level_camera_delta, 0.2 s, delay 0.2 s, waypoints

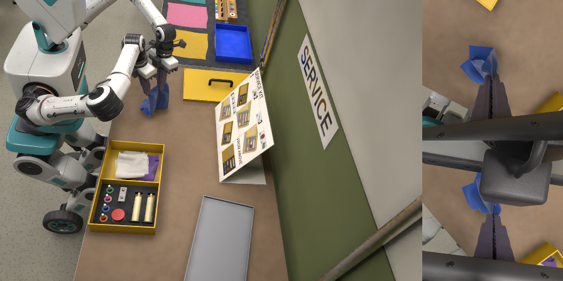R -141 968 1033, 14 98 13, 70 0 -71, 2. L -91 984 1085, -6 100 -6, 70 0 -72, 2. Base. Camera 1131, 10 77 63, 99 -13 0

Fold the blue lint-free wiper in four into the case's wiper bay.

R511517487499500501499 L512516489500500499499 B500500500
